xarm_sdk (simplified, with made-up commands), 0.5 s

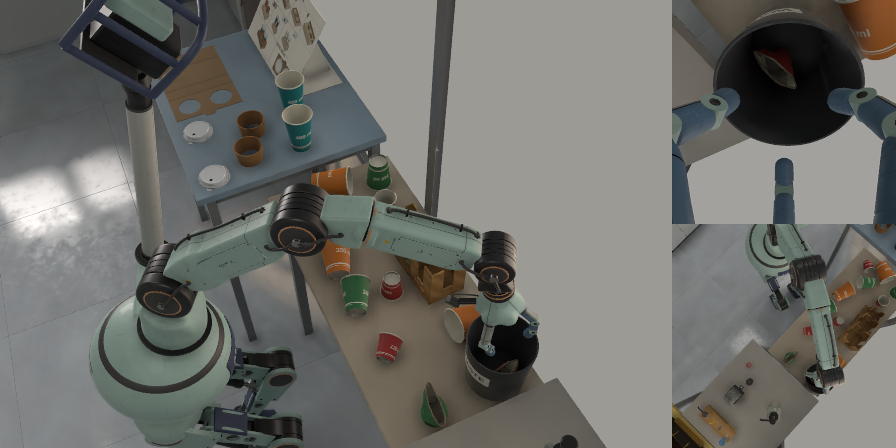R 619 -205 198, 17 -5 -98, 73 68 8, 78, tips 0 -47 147, 41 24 146, -41 24 147. Base. Camera 249 -868 1437, 5 63 -77, 99 -15 -6
arm.set_servo_cartesian([619.4, -205.3, 197.8, 175.1, 8.8, 132.5])
arm.set_gripper_position(469)
arm.move_thumb(0.0, -47.4, 146.7)
arm.move_index(40.6, 23.6, 146.5)
arm.move_middle(-40.7, 23.7, 146.6)
base.move(0.0, 0.0, 0.0)

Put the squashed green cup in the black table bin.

arm.set_servo_cartesian([524.2, -243.7, 191.6, 176.9, 6.7, 137.5])
arm.set_gripper_position(472)
arm.move_thumb(0.0, -47.2, 146.6)
arm.move_index(40.5, 23.4, 146.5)
arm.move_middle(-40.5, 23.7, 146.6)
base.move(-0.1, 0.0, 0.0)
